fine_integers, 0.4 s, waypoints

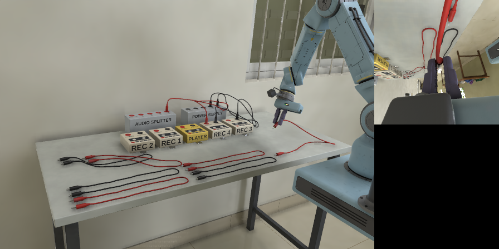R 444 39 128, -15 45 -88, -95 -31 0, 10. Base. Camera -400 957 519, 81 -48 -33, -50 -87 5
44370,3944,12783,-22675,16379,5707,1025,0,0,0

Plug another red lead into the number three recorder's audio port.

51954,4415,17121,-26943,14259,2305,43,6,19,1
